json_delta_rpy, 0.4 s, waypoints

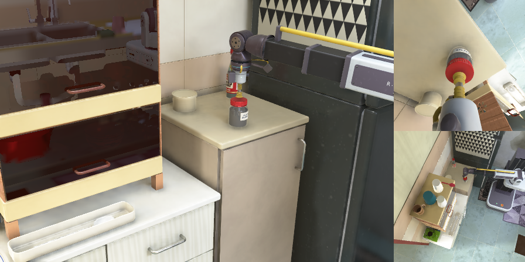R 225 -687 104, 0 0 -100, 52 85 0, 0. Camera 1282 461 622, -56 -73 -39, -80 60 1

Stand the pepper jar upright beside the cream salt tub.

{"arm": {"position": {"x": 0.0, "y": 0.0, "z": -10.0}, "rotation": {"roll": -0.1, "pitch": 0.0, "yaw": 0.0}}}
